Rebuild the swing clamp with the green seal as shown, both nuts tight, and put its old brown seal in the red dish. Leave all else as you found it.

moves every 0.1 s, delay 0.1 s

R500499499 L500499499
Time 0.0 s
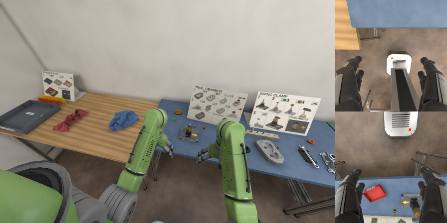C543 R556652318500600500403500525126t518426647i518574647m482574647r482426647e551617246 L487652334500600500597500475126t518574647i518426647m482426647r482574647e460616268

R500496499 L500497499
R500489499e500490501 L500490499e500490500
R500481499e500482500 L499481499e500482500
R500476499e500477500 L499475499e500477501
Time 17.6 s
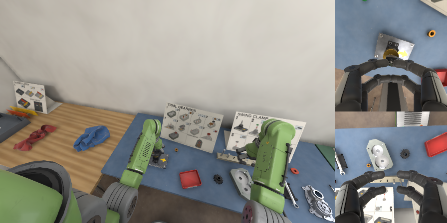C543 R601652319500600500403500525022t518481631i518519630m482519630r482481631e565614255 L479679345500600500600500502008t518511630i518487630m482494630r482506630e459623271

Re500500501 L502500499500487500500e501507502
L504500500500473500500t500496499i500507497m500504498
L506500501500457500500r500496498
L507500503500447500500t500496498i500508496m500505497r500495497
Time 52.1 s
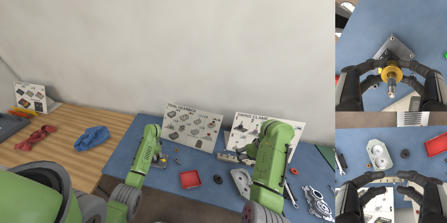C543 R601653319500600500403500525022t518481631i518519630m482519630r482481631e565615255 L479692349500600500449500586021t518520630i518484630m482480631r482523631e460637275

L502499500500440500500
L502499501500439500500
L501499501500439500500
L501499501500440500500
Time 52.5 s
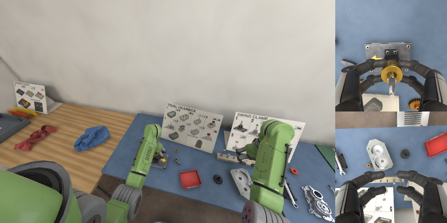C543 R601653319500600500403500525022t518481631i518519630m482519630r482481631e565615255 L479692349500600500402500518021t518520630i518484630m482480631r482523630e460640275

L501499501500440500500
L500499501500440500500
L500499501500440500500
L499499501500441500500
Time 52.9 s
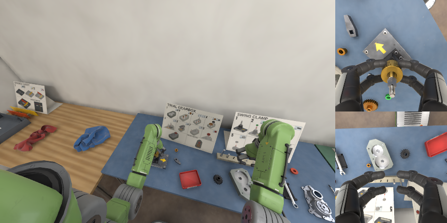C543 R601653319500600500403500525022t518481631i518519630m482519630r482481631e565615255 L480692349500600500421500438021t518520630i518484630m482480631r482523631e460642276

L499499500500441500500
L499499500500441500500
L499499500500443500500t500495497i500509495m500511495r500490496
L499499499500457500500t500498499i500503499m500504499r500496499
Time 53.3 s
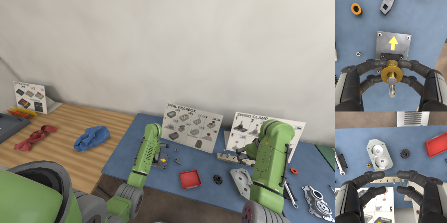C543 R601653318500600500403500525022t518481631i518519630m482519630r482481631e564615254 L479692349500600500493500400021t518520630i518484630m482480631r482523631e460644276

L499499499500473500500t500501500i500499500m500499500r500501500
L499499499500487500500t500502500
Lt500503500i500497500m500498500r500502500
Lt500503500i500497500m500497500r500503500
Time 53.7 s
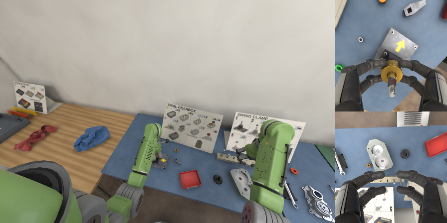C543 R601653318500600500403500525022t518481631i518519630m482519630r482481631e564615254 L479691350500600499528500404023t518522630i518483630m482479631r482524631e460644277

Li500496500m500497500r500503500
Lr500501500
L500500499501503500500t500501500i500496500r500499500
L500500499501515500500i500496500r500498500
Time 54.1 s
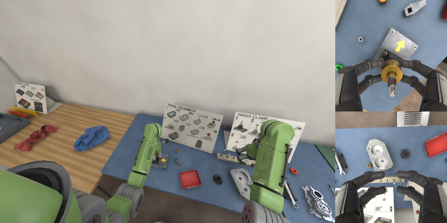C543 R601653318500600500403500525022t518481631i518519630m482519630r482481631e565615254 L479691350500600500527500404029t518524630i518479630m482476631r482526631e460644277

L500500499500529499500
L499499499500544500500t500500501
L499499499500555500500
L499499499500561500500
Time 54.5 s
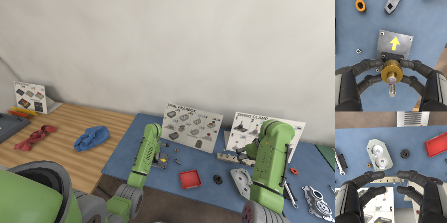C543 R601653318500600500403500525022t518481631i518519630m482519630r482481631e564615254 L479691350500600500481500402033t518525630i518475631m482476631r482525631e460644276

L499500499500561500500
L499500499500561500500
L500499499500561500500
L500499499500561500500
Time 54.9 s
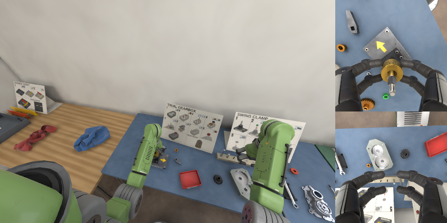C543 R601653318500600500403500525022t518481631i518519630m482519630r482481631e565615254 L479692350500600500413500451033t518524631i518475631m482476631r482525631e460642276

L500499499500561500500
L499500499500561500500
L499499499500562500500
L499499499500562500500
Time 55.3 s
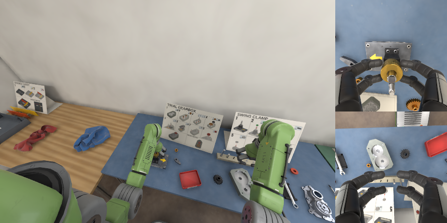C543 R601653318500600500403500525022t518481631i518519630m482519630r482481631e565615255 L479692350500600500406500535033t518524631i518475631m482476631r482525631e460641276

L499499499500561500500
L500500499500561500500
L500500499500561500500
L500499499500561500500
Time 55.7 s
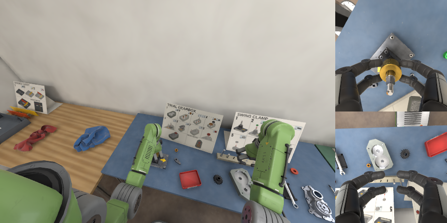C543 R601653318500600500403500525022t518481631i518519630m482519630r482481631e565615254 L479692350500600500466500594033t518524631i518475631m482476631r482525631e460638276

L499499499501561500500
L499500499500562500500
L499499499500562500500
L499499499500561500500
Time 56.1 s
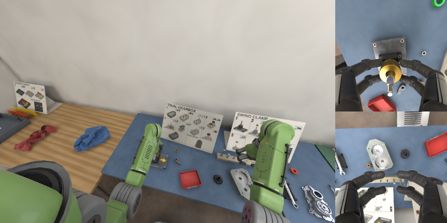C543 R601653318500600500403500525022t518481631i518519630m482519630r482481631e565615255 L479692350500600500550500586033t518524631i518475631m482476631r482525631e460636275

L499500498500558499500t500497500i500503500m500503500r500497500
L500499499500544499500t500495500i500505500m500506500r500495500
L500499499500528500500i500505500r500495500
L499499500501513500500t500497500i500505500m500501499r500495500
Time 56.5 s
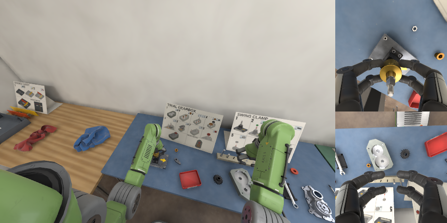C543 R601653318500600500403500525022t518481631i518519630m482519630r482481631e565615255 L479691349500600500595500532027t518521631i518478631m482479631r482521631e459634275

Lt500502500i500500499r500498500
L499499500500500500500t500500498i500505497m500506497r500495497
Lt500496497i500509496m500511496r500490495
Li500509496m500511496
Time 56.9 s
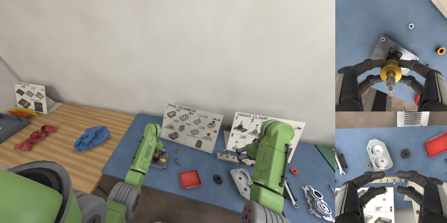C543 R601653319500600500403500525022t518481631i518519630m482519630r482481631e564615255 L479692350500600500597500526025t518521630i518479630m482479631r482520631e459633275

L500499499500498500500i500510496m500512495r500489495
L500499499500486500500t500495498i500511495m500513494r500487494
L500499499500470500500
L500499500500455500500t500494497i500512494r500486493
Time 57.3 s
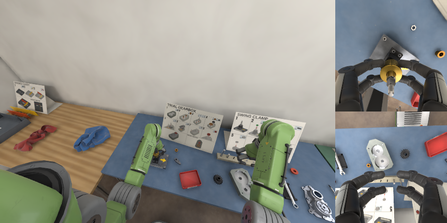C543 R601653318500600500403500525022t518481631i518519630m482519630r482481631e565615255 L479692349500600500593500538025t518520630i518480630m482480631r482521631e460634275

L500499500500445500500m500514493
L500499500500440500500
L500499500500439500500
L500499500500438500500
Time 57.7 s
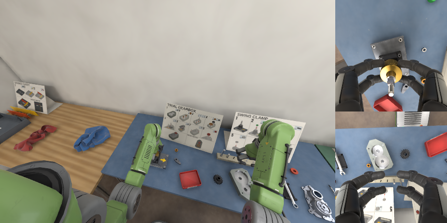C543 R601653319500600500403500525022t518481631i518519630m482519630r482481631e565615255 L479691350500600500540500592025t518520630i518480630m482480631r482521631e460636275

L500499500500438501500
L500499500500439501500
L500499500500439500500
L500499500500438500500
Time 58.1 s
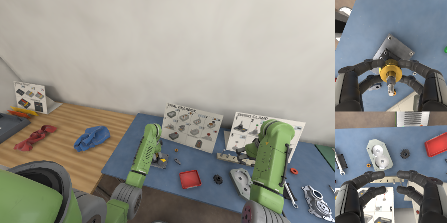C543 R601653319500600500403500525022t518481631i518519630m482519630r482481631e565615255 L479691349500600500456500590025t518520630i518480630m482480631r482521631e460639276

L500499500500438500500
L500499501500439500500
L500499501500439500500
L500499501500439500500
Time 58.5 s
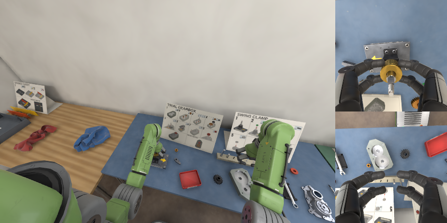C543 R601653319500600500403500525022t518481631i518519630m482519630r482481631e565615255 L479691350500600500403500524025t518520630i518480630m482480631r482521631e460641276

L500499501500439500500
L500499501500439500500
L499499500500439500500
L499499500500438500500
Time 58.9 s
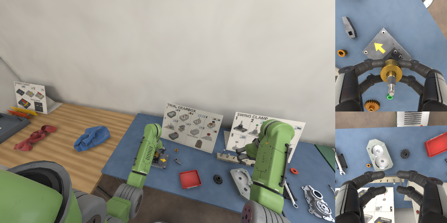C543 R601653319500600500403500525022t518481631i518519630m482519630r482481631e565615255 L479691350500600500419500442024t518520630i518480630m482480631r482521631e460643277

L499499500500438500500
L499499500500438500500
L499499500500442500500t500495498i500509496m500510496r500489495
L499499500500456500500t500498500i500503499m500504499r500496499
